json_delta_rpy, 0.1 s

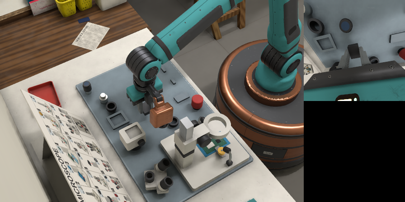R 776 37 57, 0 0 -100, -100 2 0, 29. Camera 1164 743 1183, -30 -51 -80, -85 53 -2

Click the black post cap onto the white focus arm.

{"arm": {"position": {"x": -0.2, "y": 2.1, "z": 17.7}, "grip": 0.00}}
